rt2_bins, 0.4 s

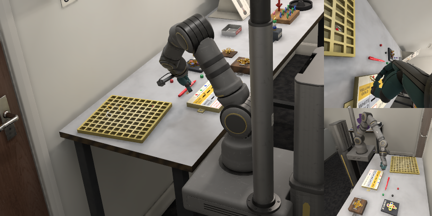R 389 -299 909, -38 -18 -91, 58 -81 -9, 0, tips 14 31 91, 16 44 92, 5 37 60. Base. Camera -466 1201 1844, 48 -72 -50, -86 -49 -11

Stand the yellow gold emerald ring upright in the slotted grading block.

0 115 95 130 110 182 143 255 128 128 128 128 128 128 128 128 128 128 128 128
